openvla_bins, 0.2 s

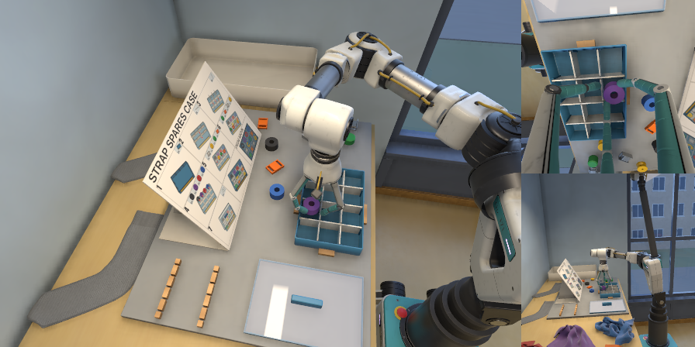R 140 85 861, 3 62 79, -70 -55 46, 38, tips 0 -22 198, 25 12 199, -25 11 199. Base. Camera 816, -3 -61 -79

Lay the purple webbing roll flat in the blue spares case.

129 132 134 128 128 128 35 128 128 128 128 128 128 128 128 128 128 128 128
